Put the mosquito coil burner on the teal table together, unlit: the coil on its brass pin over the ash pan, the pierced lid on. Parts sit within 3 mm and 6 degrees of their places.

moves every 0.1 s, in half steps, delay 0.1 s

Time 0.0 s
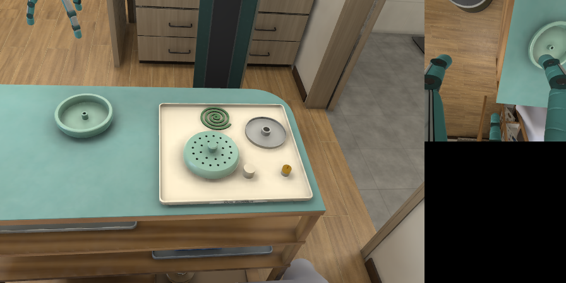C548 R410643492500600500470500405148t500416653i573542653m427542653e455565513

hold
B502500506
B507500521
R500500498 B514500540
R502502492 B518501555
B520501559
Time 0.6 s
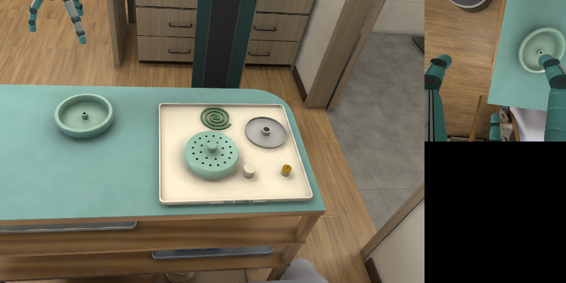C548 R417642478500600500479500402148t500416653i573542653m427542653e461565501

B517501552
B512500534
R500496508 B505500515
R497496512
hold
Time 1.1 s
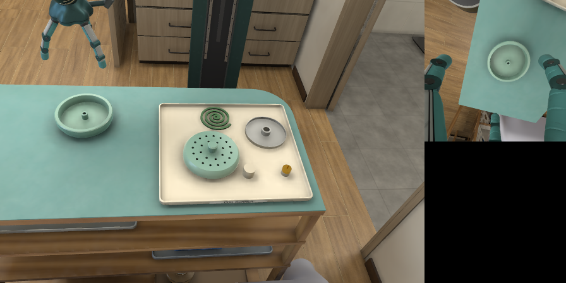C548 R429643460500600500490500401148t500416653i573542653m427542653e469565489

R498500501
hold
hold
hold
hold
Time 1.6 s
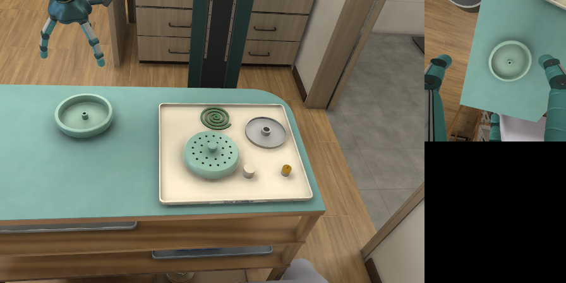C548 R428643460500600500490500401148t500416653i573542653m427542653e469565489

R500500500
R507502489498494500500t500506500i495497500m505497500
R516506475496488499500t500512500i490494500m510494500
R532508454495478497500t500511500i490494500m510494500
R545514441493470496500t500509500i491495500m509495500
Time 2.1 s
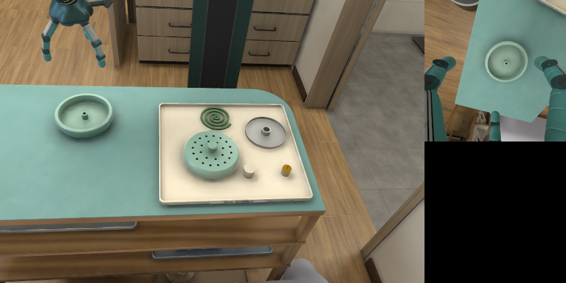C548 R431644456501600498498498400130t500426653i564537653m436537653e471567488

R553516433491466496500t500506500i491495500m509495500
R555512433489466495500t500505500i491495500m509495500e539534476
R559514436491464496500t500505500i491495500m509495500e543554484
R562514437491462496500t500507500i491495500m509495500e547548485
R568516440491460496500t500508500i497498500m503498500
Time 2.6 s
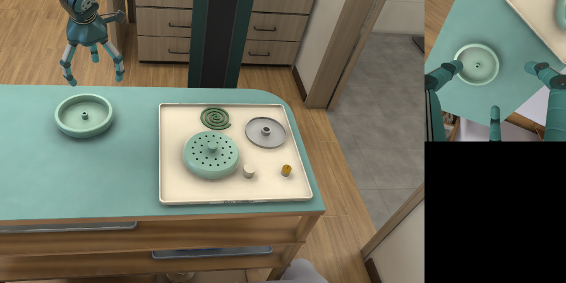C548 R444647440506599492526490404107t500435653i552530653m448530653e480574483

R571512443491460496500t500508500i496498500m504498500
R574512450493460496500t500499500
R575510452493460496500t500507500i483490498m517490498
R576510457493460496500t500500499i499499500m501499500
R577510461495462497500t500504500
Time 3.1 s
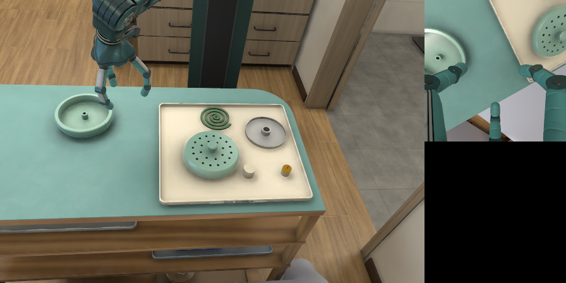C548 R463650427514598489557483420084t500443653i541524652m459524652e492584479

R578510467495460497500
R579508470494460499500t500502500
R582510476494460499500
R581508478494460499500
R582508485496460499500
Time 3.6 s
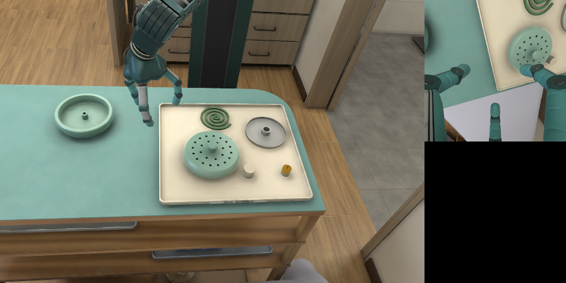C548 R486653419520598490583478449091t500446653i547527653m453527653e507595479

R581506487496460499500
R580506490496460499500
R580504494496460499500
R578504500498460501500
R577504504498460501500
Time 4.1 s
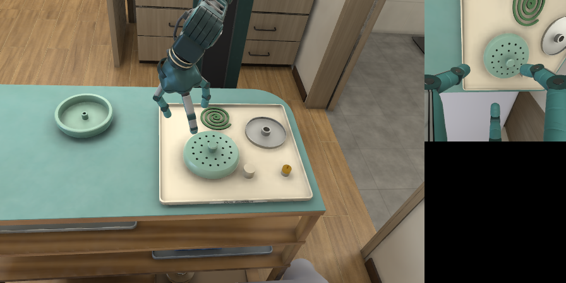C548 R507654417522597495596477482091t500446653i547527653m453527653e518603482

R576504508496460501500
R576504510496460501500
R573504513497460503500
R570502517497460503500
R569500521497460503500
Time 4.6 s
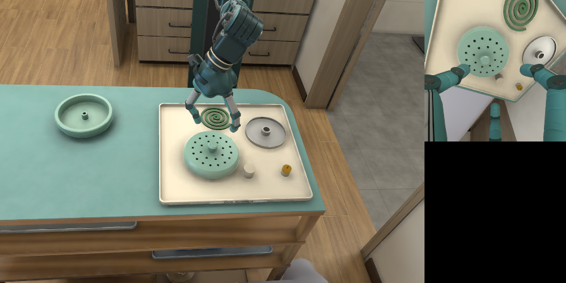C548 R526655420520598500596480518091t500446653i547527653m453527653e529611487

R568500525497460505500
R568500527497460505500
R565500530497462505500
R560498531497462505500
R558498532496460507500
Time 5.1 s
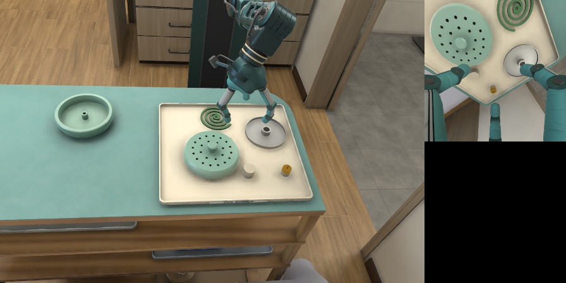C548 R541655426515599503587485548091t500446653i547527653m453527653e536616493

R555498536496460507500
R553496537496462507500
R550494539494462507500
R548494540494462509500
R543494543496462509500
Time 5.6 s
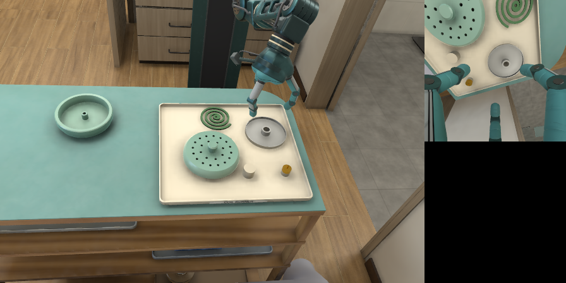C548 R556654437506600502563495577091t500446653i547527653m453527653e543624505

R540492540496464509500
R531494532496472507500
R520496521497480503500
R510498511500490502500
hold
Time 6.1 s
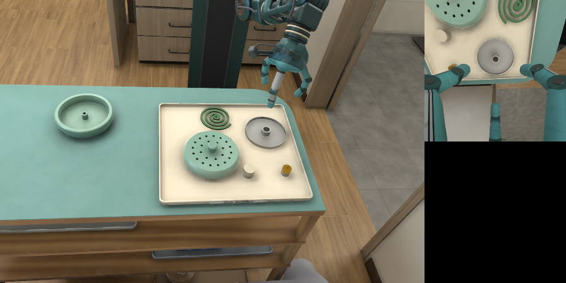C548 R563652444500600500544500590091t500446653i547527653m453527653e546628511

R500500500500500500500
hold
hold
R500506500
R500518500e500518500
R500534500e500536500
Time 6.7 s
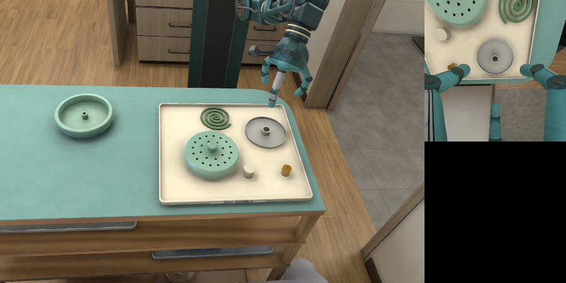C548 R563653444500600500544500590091t500446653i547527653m453527653e546629512

R500546500e500548500
R500554500e499548504
R500552500e497546503
R500544500e500544502
R500542500e500544500
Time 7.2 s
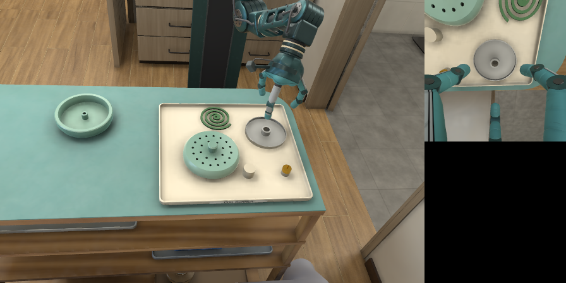C548 R563664444500600500545500590091t500446653i547527653m453527653e546639512

R500544500e500544500
R500544500e500544500
R500544500e500544500
R500542500e500544500
R500540500e500542500
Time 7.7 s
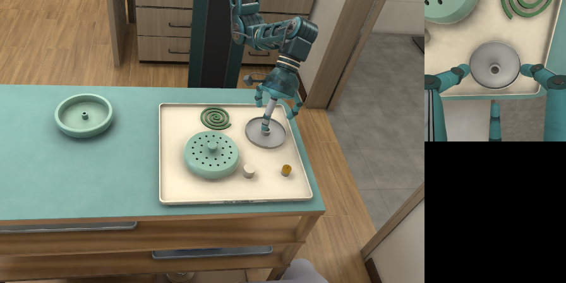C548 R563676444500600500545500590091t500446653i547527653m453527653e546650512

R500532500e501540496
R500518500e501528496
hold
hold
hold
